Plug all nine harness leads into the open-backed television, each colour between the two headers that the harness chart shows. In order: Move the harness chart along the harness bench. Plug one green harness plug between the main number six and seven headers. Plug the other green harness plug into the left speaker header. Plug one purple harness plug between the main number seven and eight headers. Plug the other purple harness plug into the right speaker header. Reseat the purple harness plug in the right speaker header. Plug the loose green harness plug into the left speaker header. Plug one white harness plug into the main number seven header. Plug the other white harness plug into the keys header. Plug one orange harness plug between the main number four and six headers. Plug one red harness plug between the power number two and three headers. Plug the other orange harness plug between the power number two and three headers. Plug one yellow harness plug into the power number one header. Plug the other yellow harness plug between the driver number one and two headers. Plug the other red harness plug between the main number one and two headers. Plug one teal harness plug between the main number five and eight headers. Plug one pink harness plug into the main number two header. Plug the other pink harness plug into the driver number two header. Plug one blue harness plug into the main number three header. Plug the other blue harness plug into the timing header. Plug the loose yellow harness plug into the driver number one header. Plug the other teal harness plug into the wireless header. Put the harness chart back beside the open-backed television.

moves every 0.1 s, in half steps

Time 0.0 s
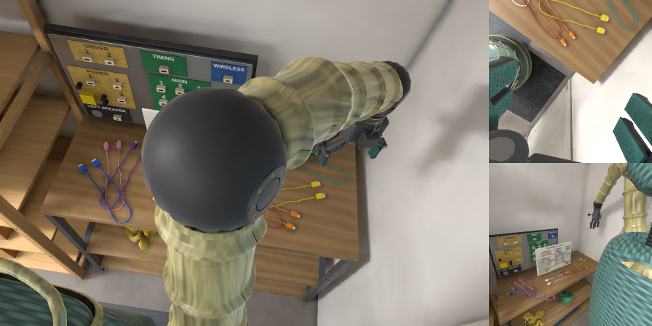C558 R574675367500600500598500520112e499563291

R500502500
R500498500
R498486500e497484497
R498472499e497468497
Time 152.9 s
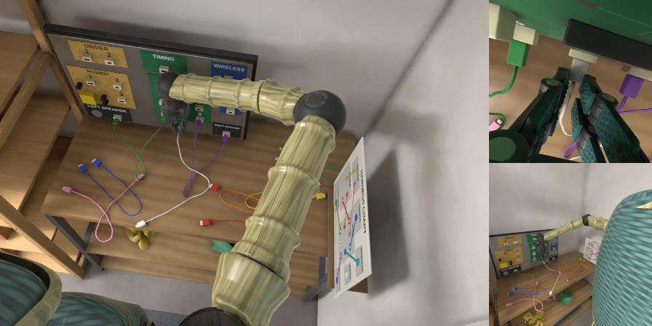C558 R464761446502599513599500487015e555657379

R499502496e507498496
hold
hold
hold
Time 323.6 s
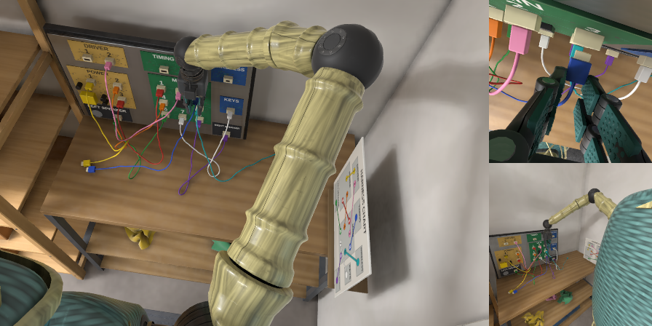C558 R479726441501600507599500487021e551604367

R500504508
R500506508
R499506506
R501506504
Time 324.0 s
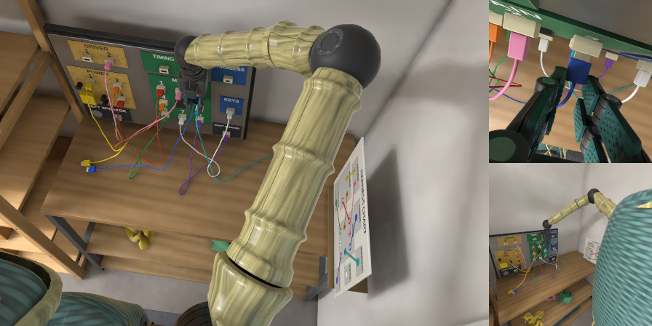C558 R479727442501600508599500487021e551605368

R503506503
R499506504
R497504503
R497504505
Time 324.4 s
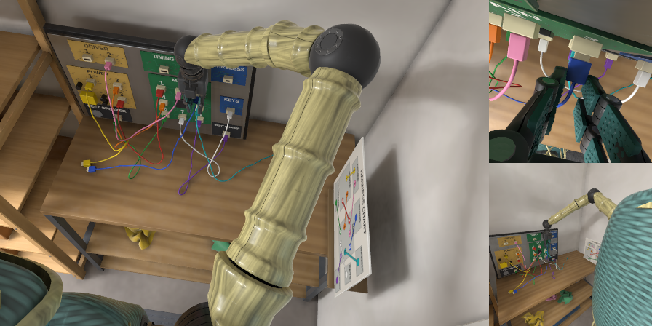C558 R479727443501600508599500487021e550605368

R499504506
R500502510
R501502514502500500500
R502504516
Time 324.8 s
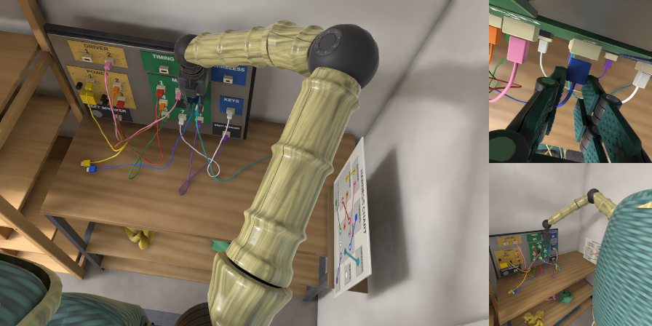C558 R479727443501600507599500487021e550605368

R501506514
R501506512
R500504508
hold
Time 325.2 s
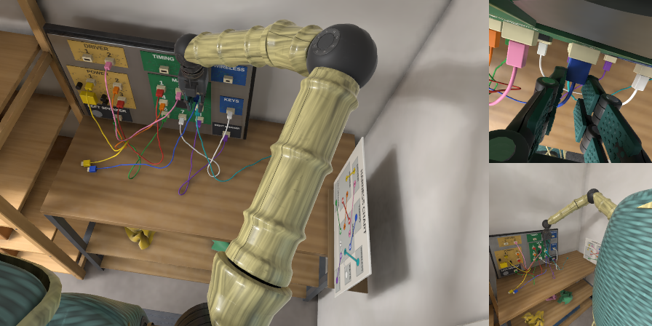C558 R480727444502600508599500487021e550605368

hold
R500504502
R500504498
hold
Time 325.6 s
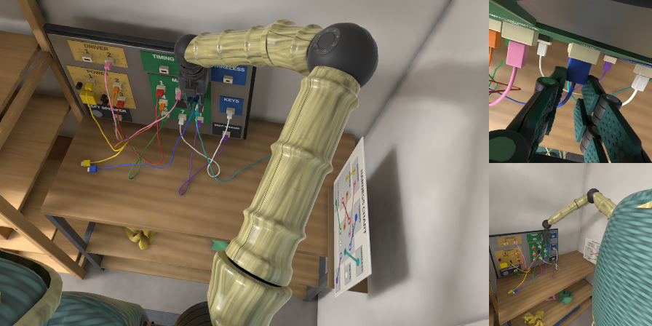C558 R480727444502600509599500487021e550605368

hold
hold
hold
R500502500500500500512
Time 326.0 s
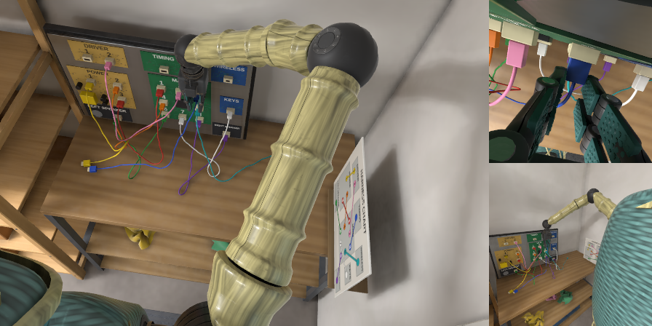C558 R480727444502600509599500487022e550605368

hold
R498502500
hold
R500500498
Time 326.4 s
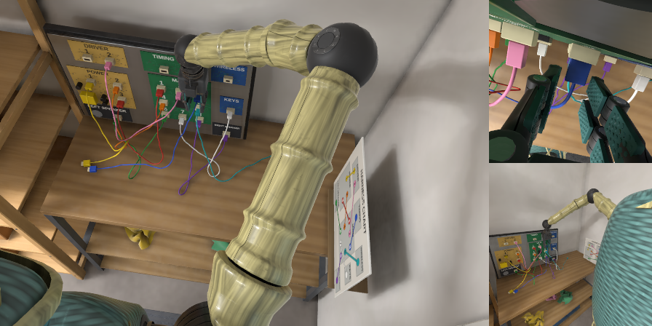C558 R480727444502600509599500487033e549605368

R498492492e510494491
R498484482e513488487
R494478466e516478480
R492474450
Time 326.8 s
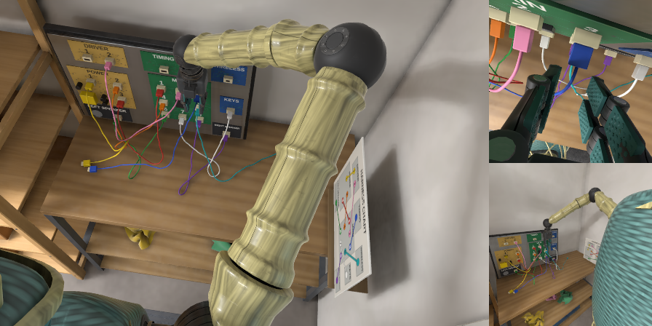C558 R479723439501600509599500487033e552603366

R488476423
R480486400500498500500e518458465
R466500399498488499500e507470478
R451516415498478499504e487484497
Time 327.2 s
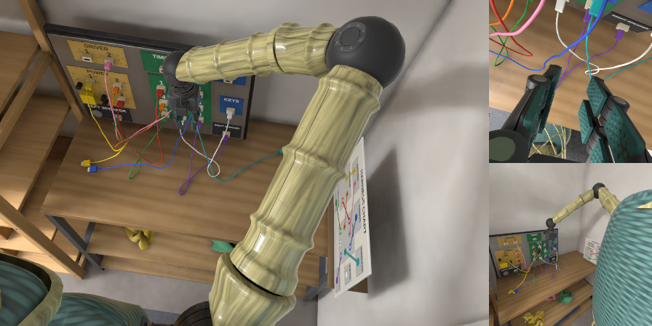C558 R474721419501600509600499493033e554595360

R429536437496466499500e463500519
R412550451496456499503e445518538
R406554459496450499500e436524544
R404554459496448499500e433530545
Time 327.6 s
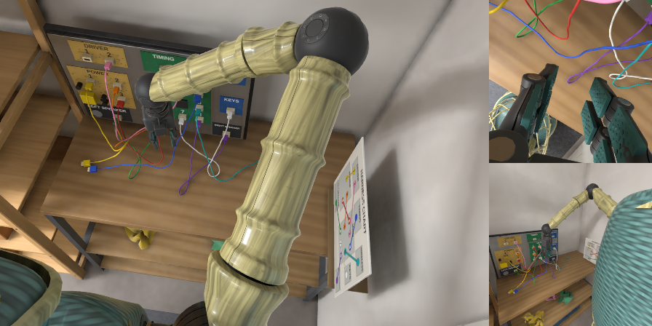C558 R458729410500600507598498521040e543597367

R404556459498448500500e428532544
R402556460498448500505e425534540
R402556462498448500500e423536539
R403558463499448502503e422542537
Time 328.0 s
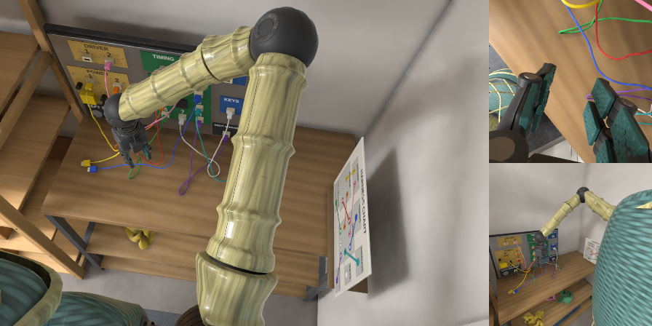C558 R435743400498600505580499560047e526605376

R405560473499446502500e424546535
R406562483499446502500e423556533
R407566497500448502503e427564532
R408568510500448502505e431570529
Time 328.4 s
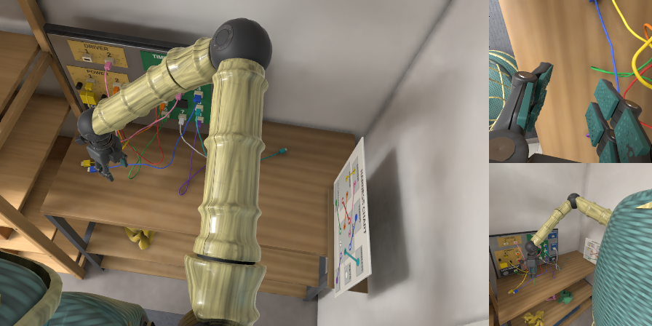C558 R415756397496600503550500587053e508618384

R412570521500448502500e434578526
R417572530501450504500
R427568538501456504500
R441562545501464504500
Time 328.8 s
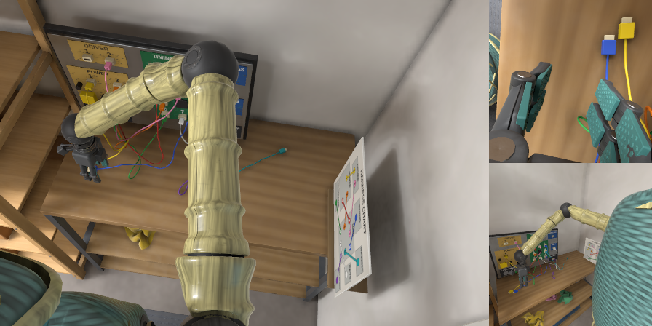C558 R397770404494600500517501599053e494636389

R462550554503478503500e473560508
R481540560502490501503e485548506
R494530553e495534503
R499520539
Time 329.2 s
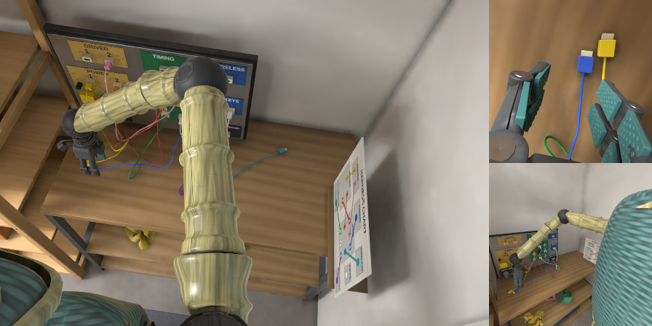C558 R393778415494600500509501600056e489648390

R499510523
hold
hold
hold
hold
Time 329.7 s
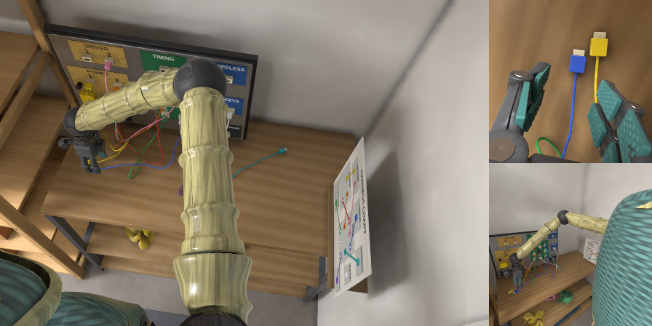C558 R393779417494600501509500600056e488649390

hold
R499526502498506492478
R497548503498510484500
R496554501499508486500
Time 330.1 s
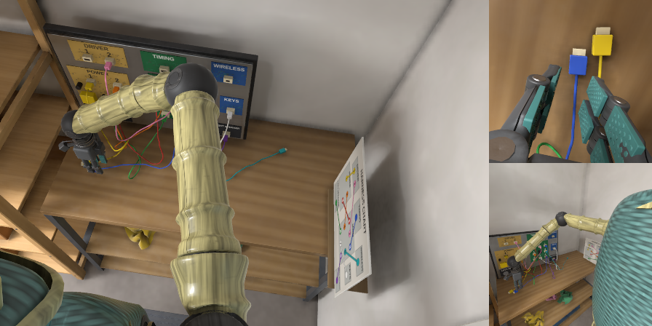C558 R393784417499600500513501599034e483652390

R499542502500506490500e472522496
R502532500e485522499
R504526499e495514503
R500516500e502502500
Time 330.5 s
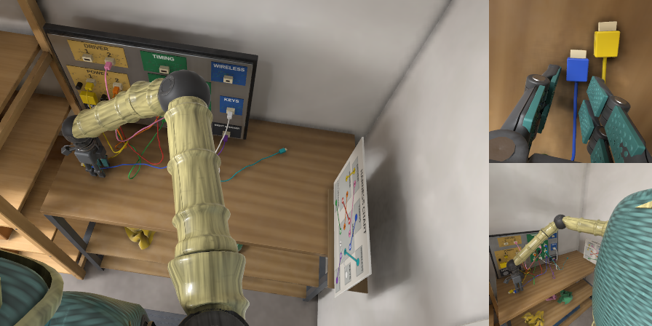C558 R393791417504600499516500599034e479658389

hold
hold
R500500500500500500466
hold
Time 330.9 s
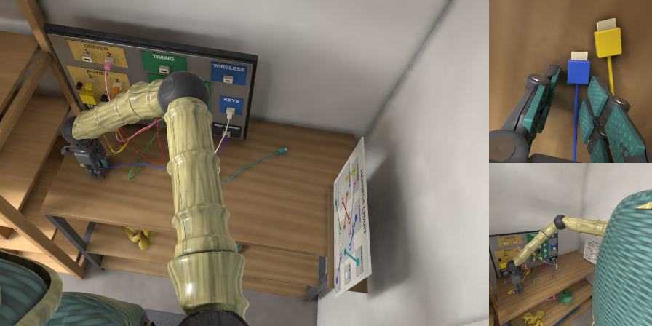C558 R393792417504600499516500599029e479658389

R500502500
hold
hold
hold
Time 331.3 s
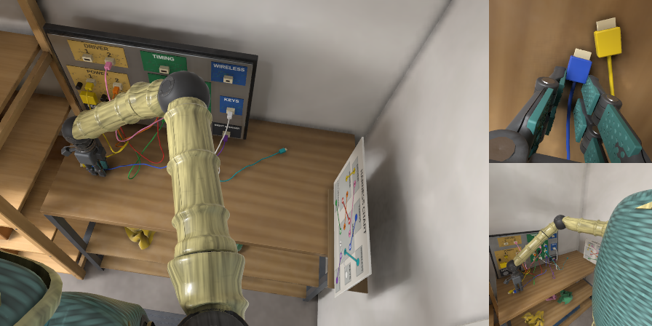C558 R393792417504600499516500599021e479658389

hold
hold
R500488492500502500500
R501472479502508500500
R504458446504520499500e510436498
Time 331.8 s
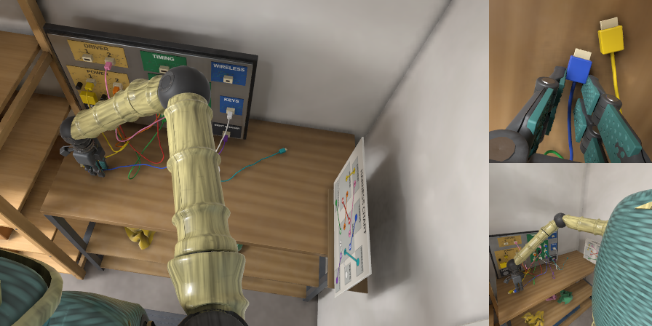C558 R393789415503600500518499598021e479655389

R508450414504534501500
R522436419502540501500
R535420440502542501500e532398488
R547406466502542500500e552398486
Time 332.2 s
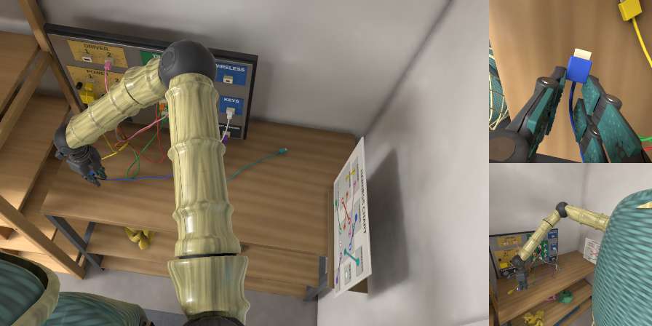C558 R399772398502600503548496588021e483635388

R556398483502542500500e563398481
R559394490502542501500e570398475
R559392490502542501500e571398469
R560392492502542501500e572404464
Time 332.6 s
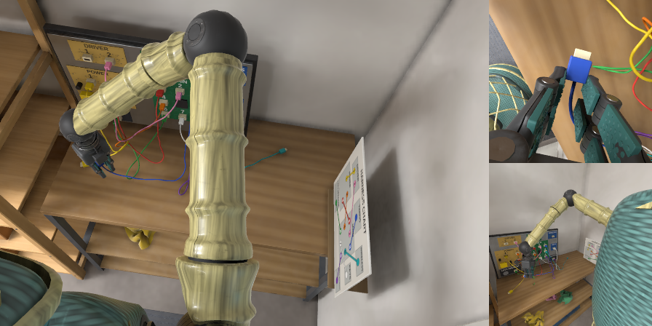C558 R412749396502600505573495568021e496614383

R561396496502542501500e575408460
R562404508502542501500e576420457
R562408520502542501500e576430457
R564414534502542501500e581442458
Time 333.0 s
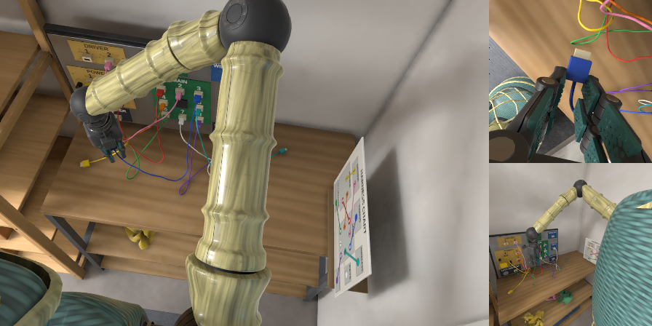C558 R425728398502600507590495542021e512597374

R565418548503542503500
R567426564503542503500
R565430575503542503500
R566432579503542503500e561478469
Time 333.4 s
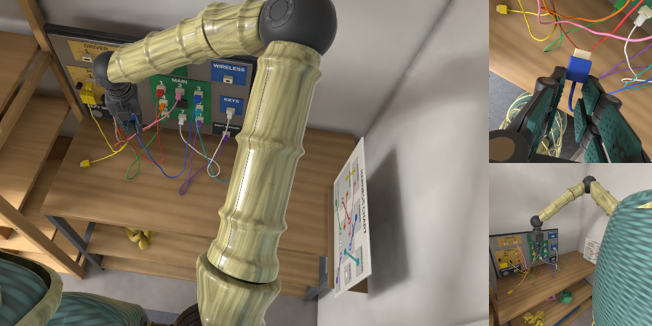C558 R438714410501600509599498516021e527588366

R565434581503540503500e555484473
R560446580503536503500e540490480
R550460581504528501500e526498490
R532484583502516501500
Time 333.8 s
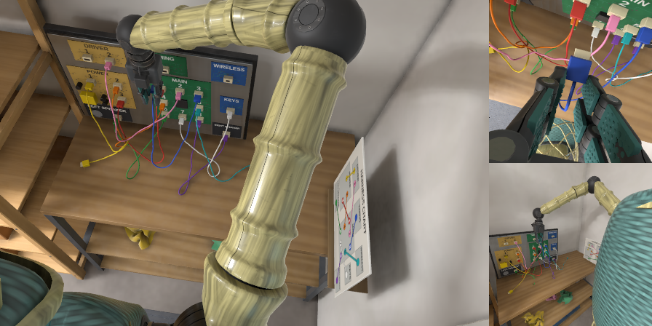C558 R451701430501599510599500488021e537587363

R517506580502508500500
R509524564
R503528540
R500520518e498516511
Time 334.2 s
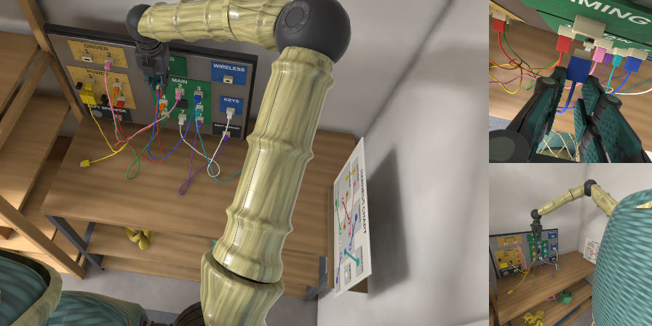C558 R453704442501599510599500486021e534592367

Re505506503
hold
hold
hold
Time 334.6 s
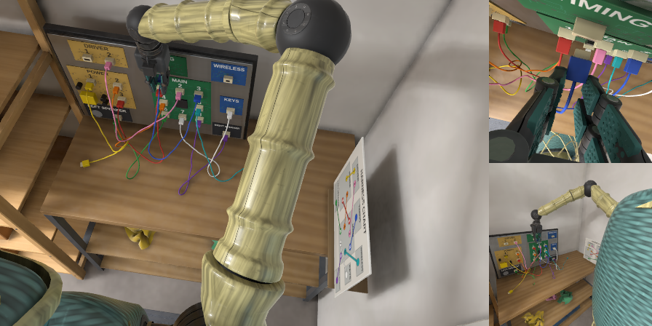C558 R453705442501599511599500486021e534594368

R500502500
hold
hold
hold
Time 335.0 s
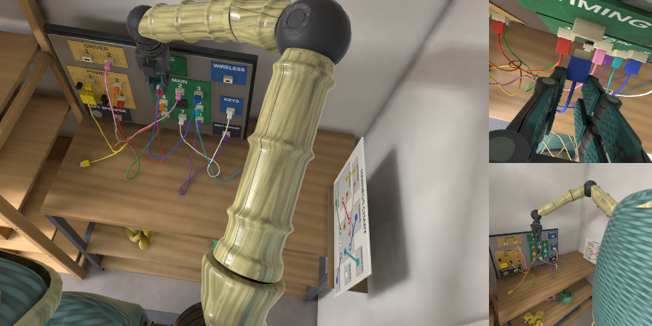C558 R454705443501599511599500486021e534594368

hold
hold
hold
hold
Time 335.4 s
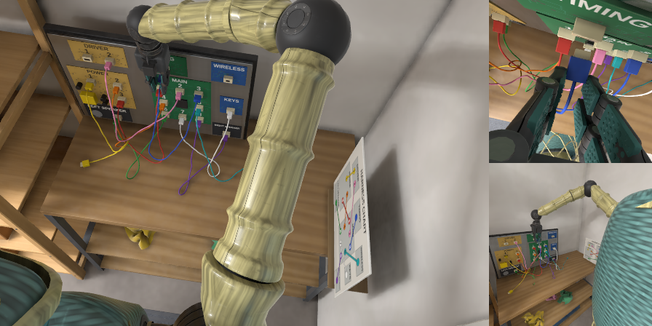C558 R453705443501599511599500486021e534594368

hold
hold
R499498504500498500500
R498496509
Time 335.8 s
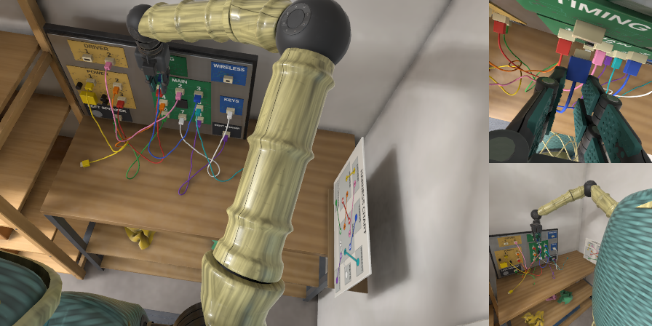C558 R453705443501599511599500487021e534594368

R498498511
R498502509
R499506506
R499506506
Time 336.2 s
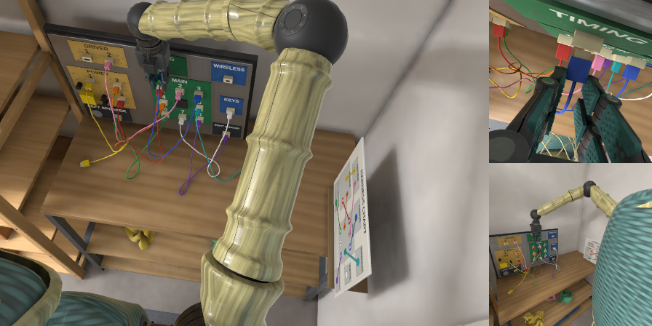C558 R453705445501599511599500487021e534594368

R501504504
R502502501
R499502502
R495502503
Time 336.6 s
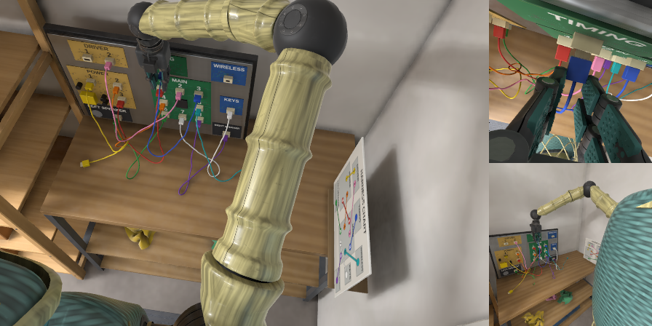C558 R453705446501599511599500487021e534595369

R497502505
R499502506
R502500510502500500500
R501500514504500499500
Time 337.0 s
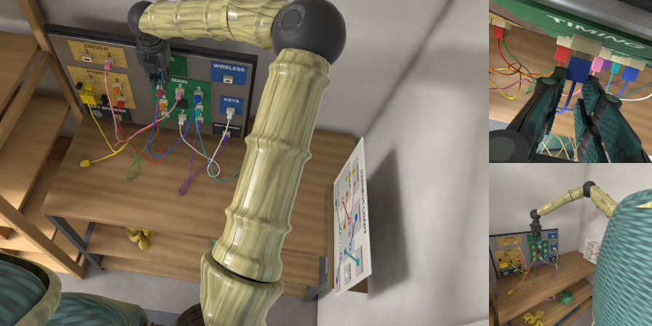C558 R454705446502599510599500487021e533595369

R501502514
R501504512
R501502512
R501502514
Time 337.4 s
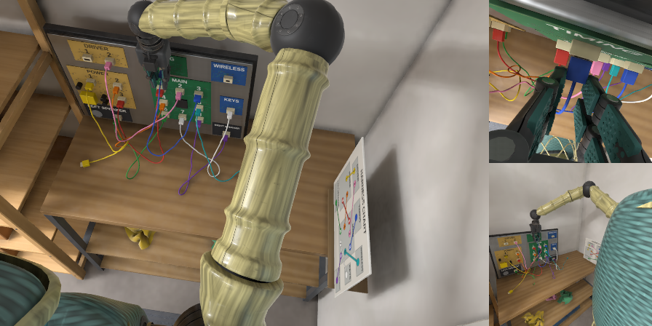C558 R454705447502599511599500487021e533595369

hold
hold
hold
R500502502
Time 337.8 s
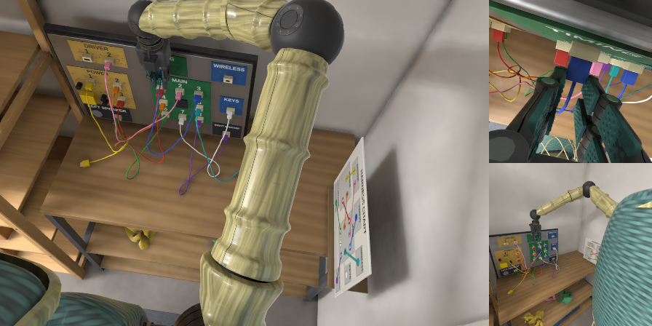C558 R454705447502599511599500487021e533595369

R500502498
R499500496
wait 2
R500500498
R500500500500500500512
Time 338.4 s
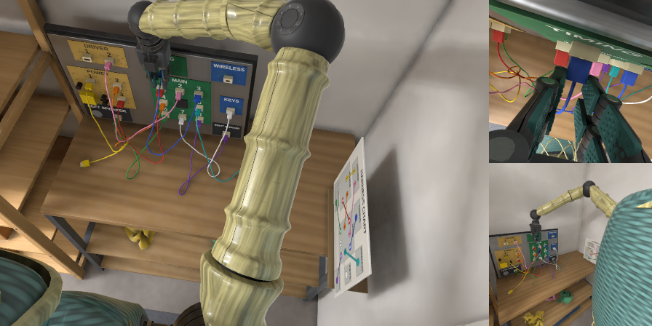C558 R454705447502599512599500487021e533595369

hold
hold
hold
hold
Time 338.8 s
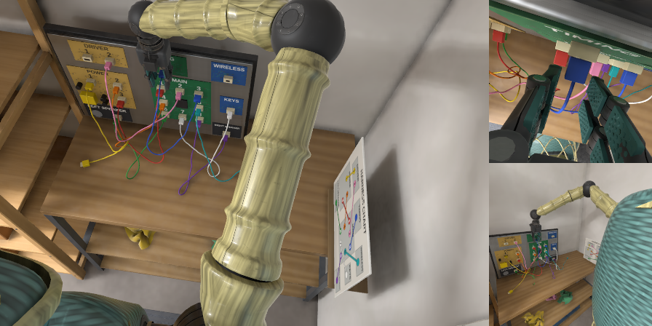C558 R454705447502599512599500487033e533595369

R498494492
R498484482
R494476466e516478480
R492474448e519472475
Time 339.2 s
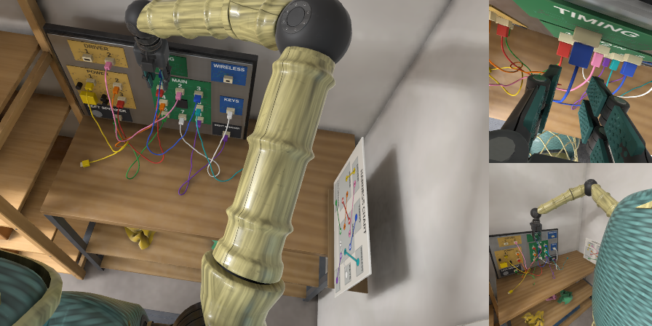C558 R453702444502599512599500487033e534592367

R489482420e519462467
R484490397500498500500e515456461
R476504391500494500500e507462470
R468518399498486499503e496474482
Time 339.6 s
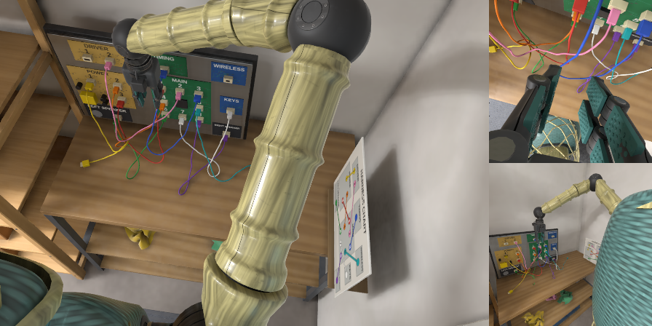C558 R449700421501599513600500490033e537584360

R453540416495474497500e478494503
R439558432495464497506e464512521
R429570443495456497500e453526534
R425576446496452499500e446534540
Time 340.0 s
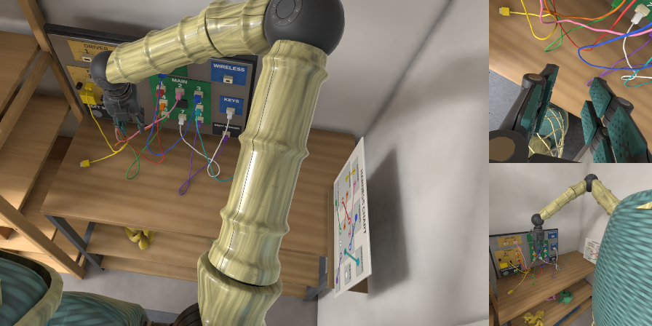C558 R436712406500599510598498519039e529586364

R425576446496450499500e442538541
R424576448496450499505e440542541
R424580456496450499500e435548540
R424580465498452500500e435554540
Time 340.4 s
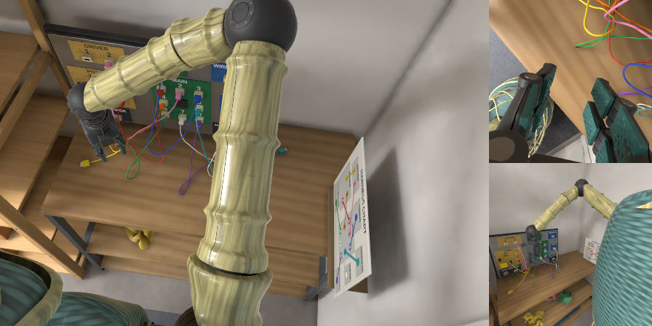C558 R420729396499600507584498553044e514595373

R427582476498450500503e437562540
R427586488498450500505e435570538
R431590504499450502500e443578536
R429590515499450502503e446584533
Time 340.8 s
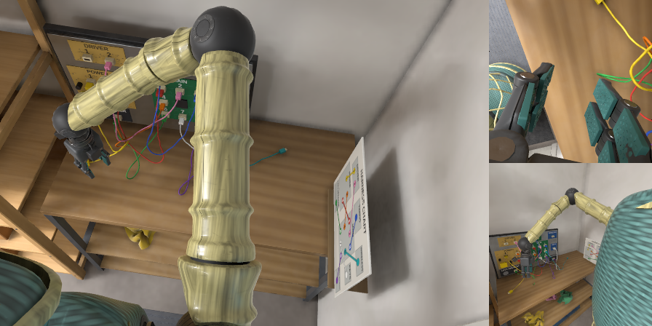C558 R406745394497600505563499578049e500611382

R429592523499450502500e448590531
R433592528500452502500e449594527
R434592534501452504500
R439586537501456504500
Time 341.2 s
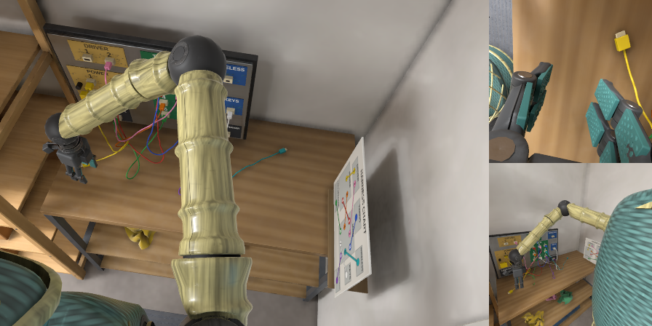C558 R391764399494600501530500595052e487632388

R458572547500468502500
R477554557500480502503e485562508
R493538565502490501500e499550506
R502530569e505536503
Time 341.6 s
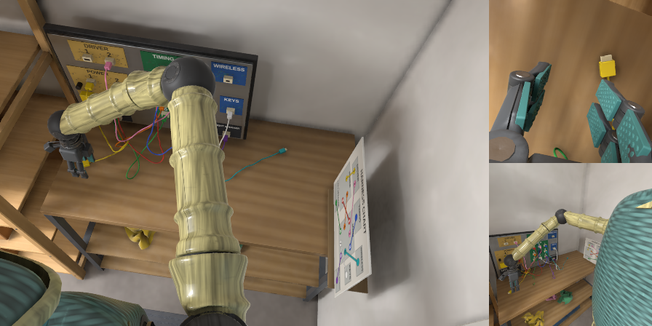C558 R385777412494600500512501599055e482648389

R504522559e507528503
R504516542e504516501
R504506524
hold
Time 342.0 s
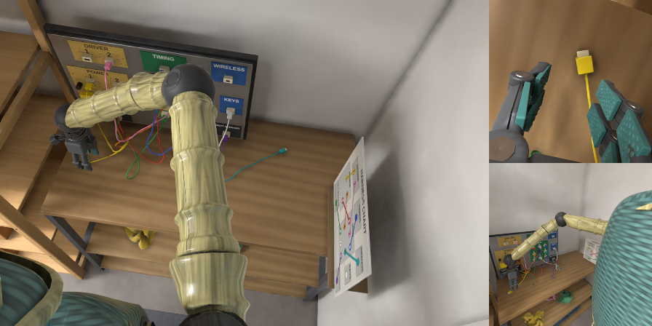C558 R385780420493600501513500599055e482653390

hold
hold
R500520508504490501481
R497538515508480500500
